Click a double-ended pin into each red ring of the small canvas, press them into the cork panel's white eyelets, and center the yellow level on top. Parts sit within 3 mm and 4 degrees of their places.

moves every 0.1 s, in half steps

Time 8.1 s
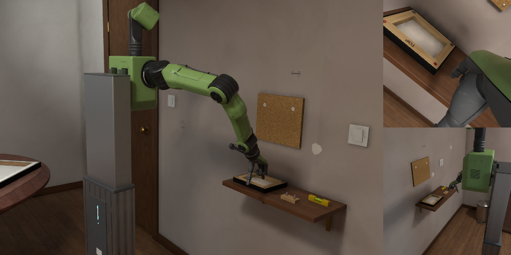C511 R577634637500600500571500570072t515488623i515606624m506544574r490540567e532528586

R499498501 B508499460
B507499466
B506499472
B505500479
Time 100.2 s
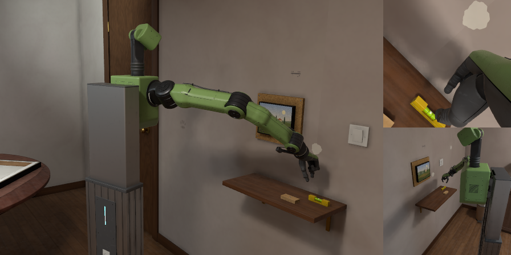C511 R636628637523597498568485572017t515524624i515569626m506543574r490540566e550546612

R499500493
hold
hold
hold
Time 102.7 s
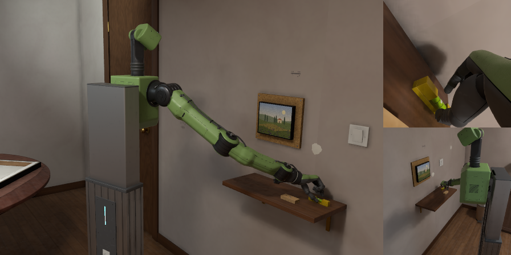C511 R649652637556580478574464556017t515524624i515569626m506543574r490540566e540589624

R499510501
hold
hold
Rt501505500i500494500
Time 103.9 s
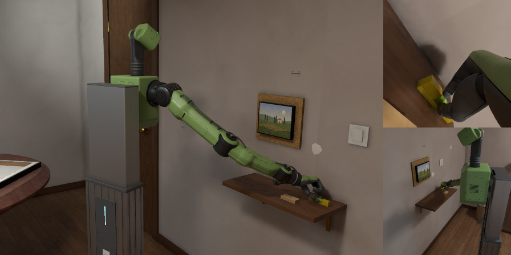C511 R648653637556580478574463556002t515533625i516557627m506543574r490540566e540590626

Rt501505498i501493497m500500498r500500498
Rm500500497r500500497
Rt501508498i501492498m500500497r500500497
Rm500500497r500500497
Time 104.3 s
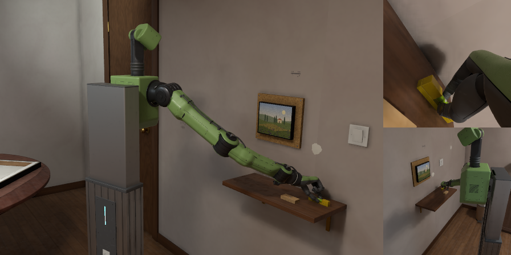C511 R649653637556580478574463556001t515533624i516556626m506543571r490540563e540590626

Rm500500497r500500497
Rm500500497
R501498499m500500497r500501498
R503488494
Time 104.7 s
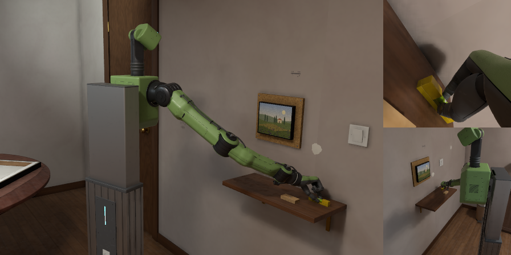C511 R649653637556580478574463556001t515533624i516555626m506543567r490541560e540590626

R504472493
R504452493
R504436501496500499500
R500414525486500497500
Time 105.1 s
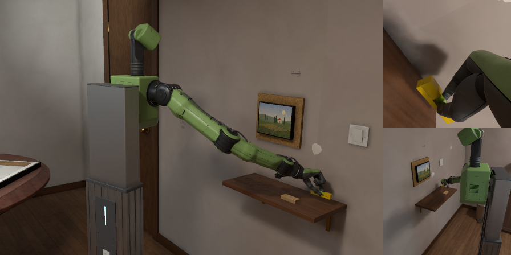C511 R650642636557579475574464557001t515533624i516555626m507543567r490541559e540584618

R493402550476500496500
R479400567469500495500
R467404574465500490500
R451408573462502490500
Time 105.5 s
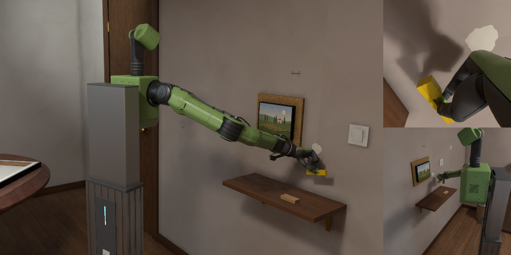C511 R645621649561568458573475564001t515533624i516555626m507543567r490541559e543570611

R437414567462502490500
R427420563467502490500
R423422559472502492500
R421420554480506492500
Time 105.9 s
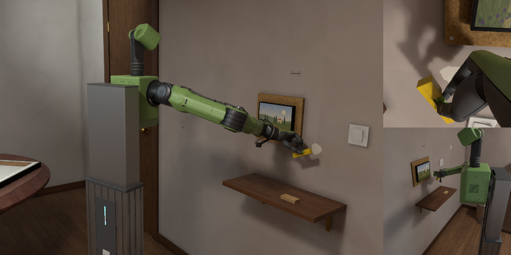C511 R630603662564552443572485567001t515533624i516555626m507543567r490541559e546561610

R423416553489508492500
R427412552499508493500
R433406551508508494500
R445402556521508496500
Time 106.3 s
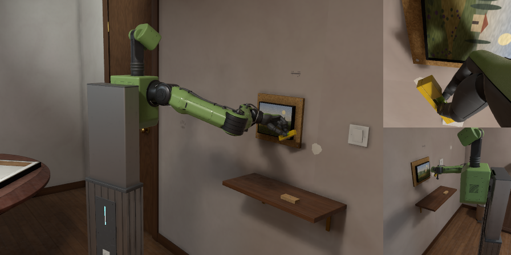C511 R615584673563550441575480563001t515533624i516555626m507543567r490541559e547565614

R457402561533506498500
R467400568538502498500
R472400571541496498500
R472400571540492497500
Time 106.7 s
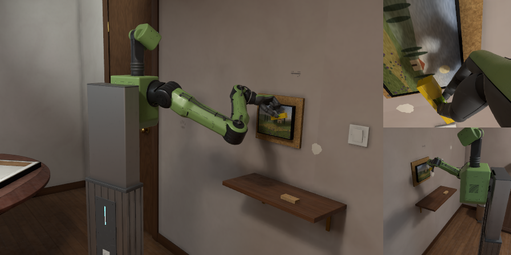C511 R608563688563564457575463555001t515533624i516555626m507543567r490541559e550577630

R472400568540490497500
R475402565537488497500
R482416561531486497500
R499450552521488498500
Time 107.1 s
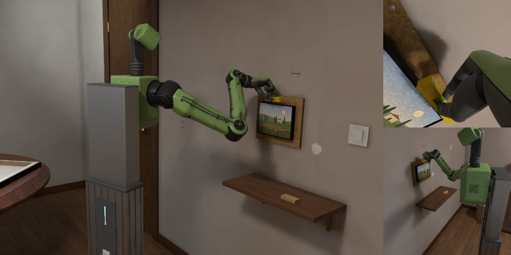C511 R603544703567571480569448550001t515533624i516555626m507543567r490541559e553579652

R514482539514492500500
R520504525508496500500
R517512514
R510510507500498500500
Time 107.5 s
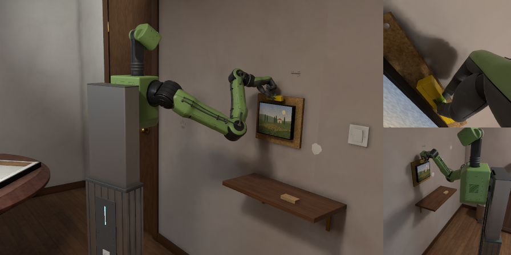C511 R607545708567572486568446550001t515533624i516555626m507543567r490541559e552580657

hold
hold
R497498500501500499500
hold
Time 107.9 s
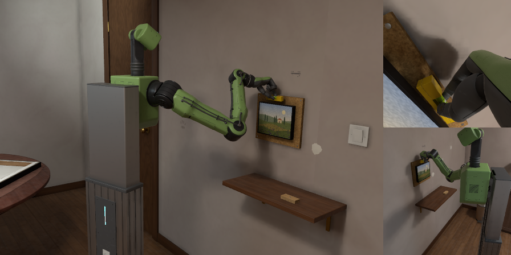C511 R607545708568572486568446550001t515533624i516555626m507543567r490541559e552580657

R500500500
R501502501
R506506506497498500500
R511510508496496499500
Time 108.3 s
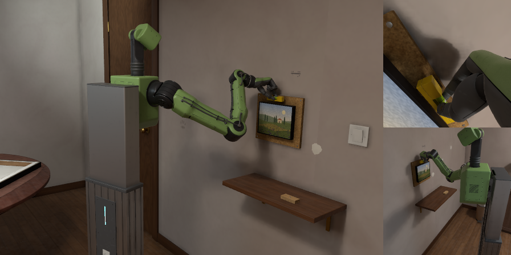C511 R608546709568572486567446551001t515533624i516555626m507543567r490541559e552580657

R510514507
R507514504499498499500
R504512501
R500508500
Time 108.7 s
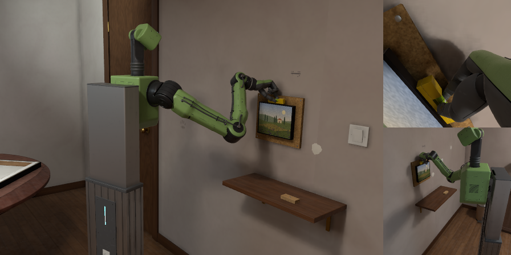C511 R610549710569571486566446552001t515533624i516555626m507543567r490541559e551582656

R499502501
Rt500504499i501495498m500501500
Rt500501500i500499500m500501500
Rt500499500i500501500m500499500
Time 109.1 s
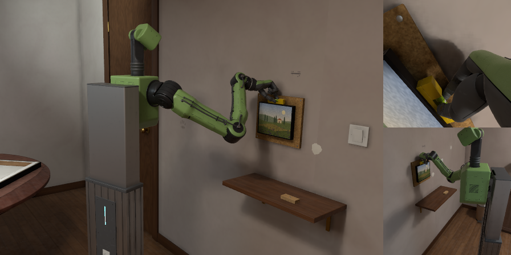C511 R609549710569571486566446552003t515532625i516556627m507544567r490541559e551582655

Rt500498500i500502500m500499500
Rt500497500i499503500
hold
Rt500501500i499505500m500500502r500499503
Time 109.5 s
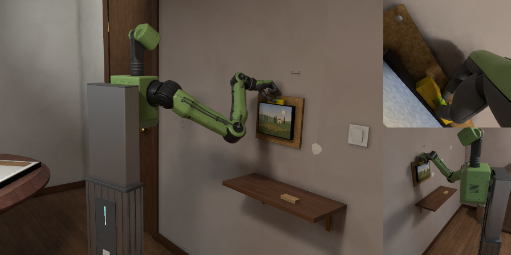C511 R609549710569571486566446552006t515529625i516558626m507543567r490541560e551582655

Rt500503500r500499504
Ri499504499m500500502
Ri499504500m500500502
Ri499505500m500500502
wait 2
Ri499506501
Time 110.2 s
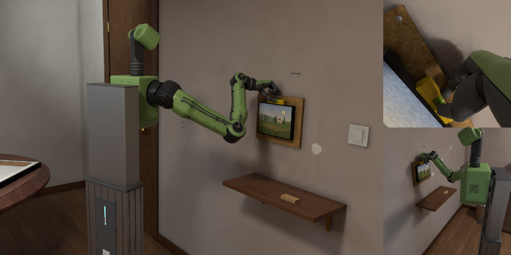C511 R609549710569571486566446552005t515532625i516561625m507543571r490540563e551582655

hold
R501500501
R501496501
R500488500i499505501
R499480499
R494472494
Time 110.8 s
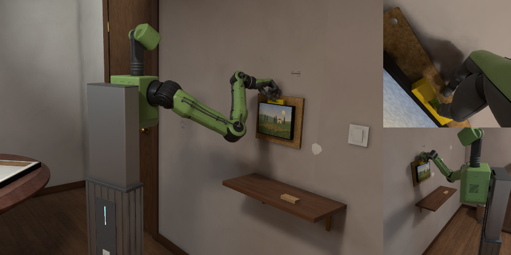C511 R609547709569571486566446552005t515532625i515562625m507543571r490540563e552581657

R484468487501502496500
R467468473506504491500t500494500i500505500m500500501r500500501
R447478451510508484500t500487500i500510500m500500502r500500502
R433490440511508480500i500508500
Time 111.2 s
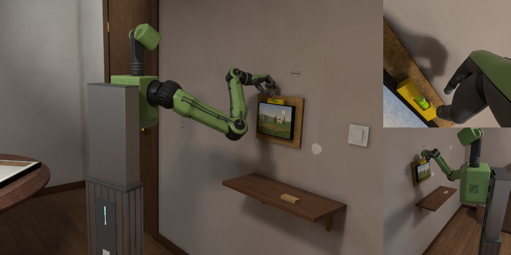C511 R603541704573567486564440548015t515527625i515570626m507543572r490540564e553578651

R433500448510506482500m500500502
R447504468507502487500r500500501
R473504487504500493500
hold
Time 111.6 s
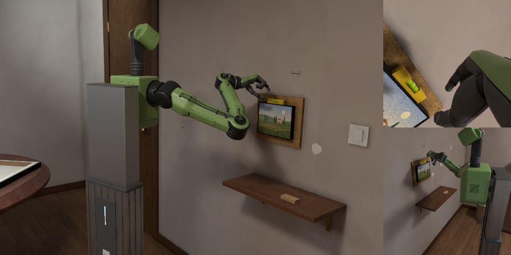C511 R592540696580559488558431543024t515520625i515575626m507543574r490540566e553572633

hold
hold
B500500498
B500500488
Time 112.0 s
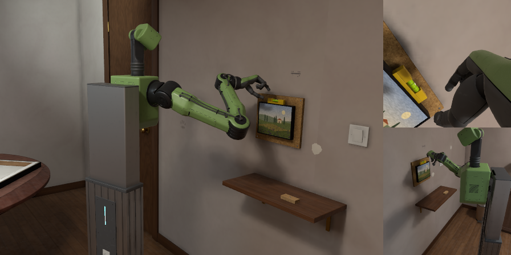C511 R592541696579560488558431543024t515520625i515575626m507543574r490540566e553572633

R499500501 B500500472
R499500499 B500500454
R500500494 B500500442
B500500434
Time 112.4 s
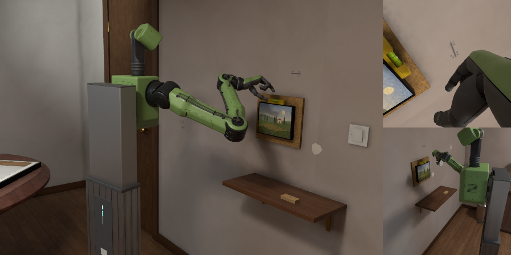C511 R595541677577560478563431535024t515520625i515575626m507543574r490540566e548572619

R499500499500500500500 B500500433
R499500501 B500500436
B500500445
B500500459
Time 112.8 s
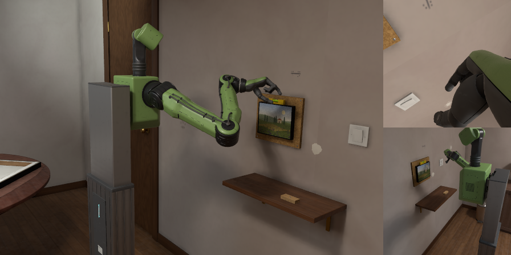C511 R594541646572560464569431523024t515520625i515575626m507543574r490540566e538572598

B500500476
R500500503
R500500506
hold
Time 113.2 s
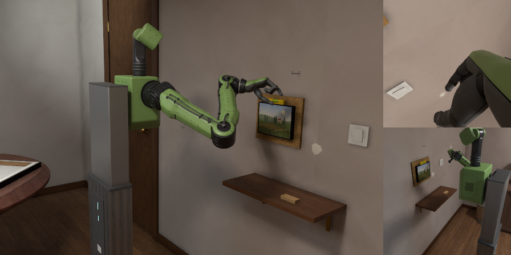C511 R593541639570560462570431520024t515520625i515575626m507543574r490540566e535572594

hold
hold
R510502515503492497500t500504500i500495500
R524506538506482494500t500506500i500493500
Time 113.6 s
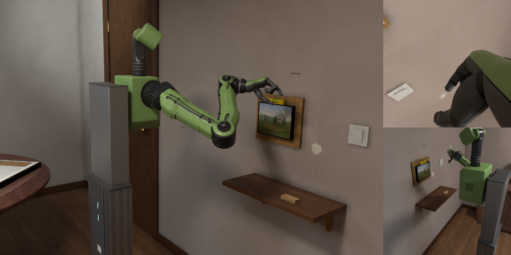C511 R594541641572559464569430521023t515520625i515574626m507543574r490540566e535573594

R537512562510472490500t500506500i500493500
R545516580515462487500t500505500i500492500
R545522594521454484500t500505500i500492500
R538528604525448483500t500505500i501492500
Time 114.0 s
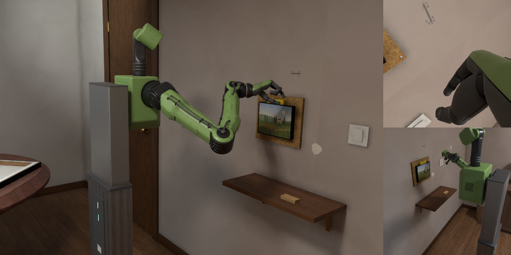C511 R603544657583555489556422529011t515528625i515564626m507543574r490540566e533580597

R525532606527444484500t500505500i501492500
R514534603531442486500t500505500i501492500
R498538593532442487500t500505500i501492499
R485540584534444488500t500505500
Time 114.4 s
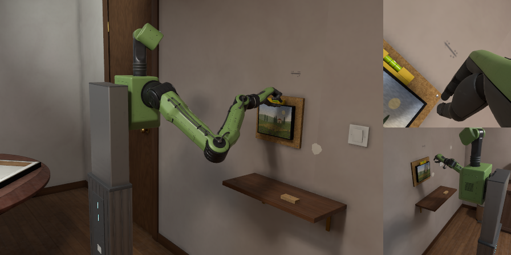C511 R606551680583544534535411530000t515534625i516554626m507543574r490540566e528590601

R472542577535446490500t500506500
R465544567535450490500t500506500
R469540557530464490500t500506500
R482530547521482490500t500505498i501495498
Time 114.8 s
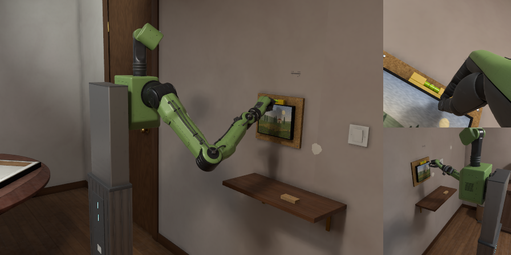C511 R600559696568526568519403517000t515539625i517552626m507543574r490540566e521602608

R496516535510500493500t500506498i501493498m500500497r500500497
R507504524501508496500i501494498
R507498513499508499500t501505498m500500497r500500497
Rt501505499i501497499m500500497r500501498
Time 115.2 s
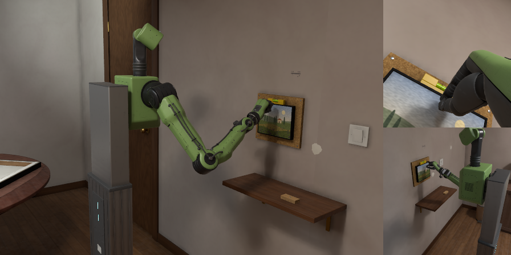C511 R600561702571520568516402512000t515539625i517549625m507543571r490540563e518608618

Rt500504499i500502500m499500500r500501500
Rm500500502r500500502
Rt500503499m500500503r500499503
Rm500500503
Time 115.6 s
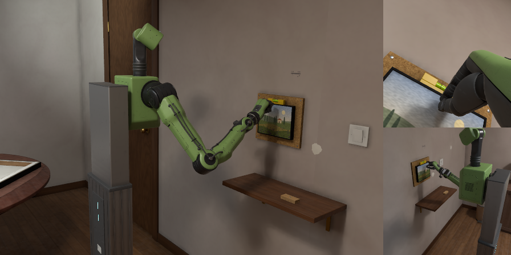C511 R600561701571521567516402513000t515538625i517550625m506543572r490541564e518608618

Rr500500502
Rt500504499
R506498503
R516494510503504500500
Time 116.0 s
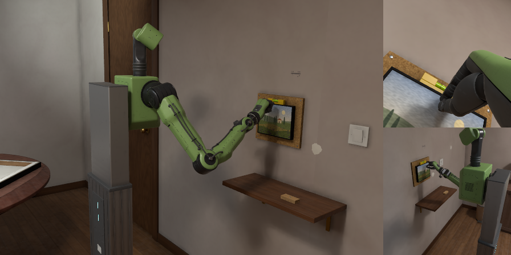C511 R601560702571520567516402512000t515538625i517550625m506543574r490540566e518608619

R521494515504504499500
R521496518504504499500
R519498515503504500500
R511500511
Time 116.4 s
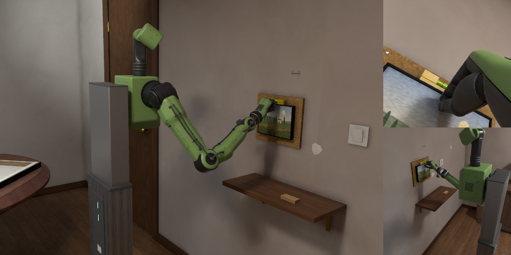C511 R606560705574518565516402509000t515538625i517550625m506543574r490541566e520609626

R507500507501502499500
R507500507t500503499i500502500
R507502507501502501500
R509504508
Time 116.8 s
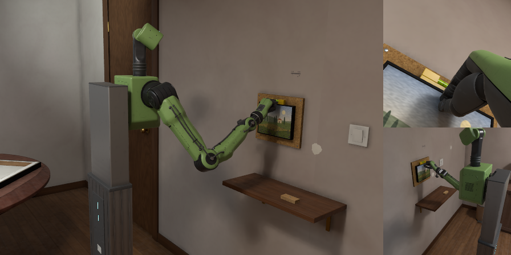C511 R607560706574517565516402507000t514538625i517549625m506543574r490541566e520610630

R511504508500502500500t500504499
R516508513500502500500
R521512515501502501500
R524514518
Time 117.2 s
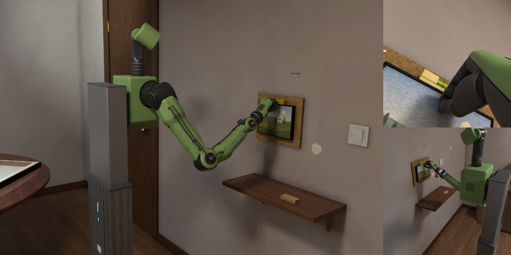C511 R607559706575516564516401506000t514536625i518547624m506543574r490541566e520610632

R526516520499504501500t501508498i500502501
Rt501510497i500501500r500500499
R527518521m500500499
R527518521500502503500t502519494i501492497
